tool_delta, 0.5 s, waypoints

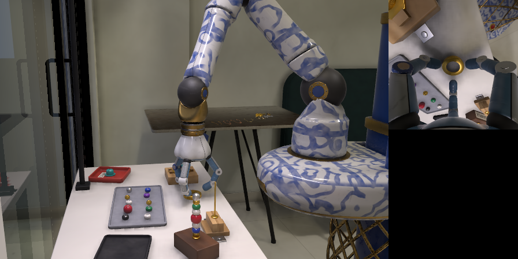R -3 368 925, 0 100 0, 65 0 -76, 50, tips 0 -33 135, 29 17 135, -29 16 134. Base. Camera 385, 0 22 98, 100 0 0

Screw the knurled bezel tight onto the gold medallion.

R500500515500500500501t500500500i500500500m499500500 B500500500
